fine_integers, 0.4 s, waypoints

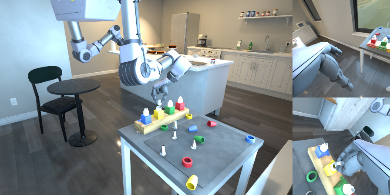R 235 -237 994, 0 0 -100, -30 95 0, 13, tips 15 32 124, 21 58 126, 5 62 126, -12 43 56, -28 40 50. L 460 194 1146, -18 -26 -95, -77 64 -3, 96, tips 15 12 123, 26 -105 124, 5 -106 125, -16 -106 122, -40 -102 103. Base. Camera -470 -720 1347, 72 59 -37, 63 -77 1
23462,-23711,99432,-4814,31007,67,1289,1503,3228,12409,2139,5797,12558,500,6238,12591,-1182,4333,5553,-2772,4000,5035,45988,19423,114604,12011,-25890,2413,9600,1504,1199,12309,2592,-10543,12444,500,-10619,12530,-1612,-10634,12168,-3972,-10202,10318,0,0,0

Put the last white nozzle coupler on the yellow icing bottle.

23462,-23711,99032,-4811,30927,283,38,1658,4579,11998,2037,4978,12267,500,5332,12170,-1174,4342,5556,-2740,3962,5070,45981,19416,114601,12193,-25789,2470,9600,1500,1196,12309,2592,-10542,12444,500,-10618,12530,-1612,-10633,12168,-3972,-10202,10319,13,10,0
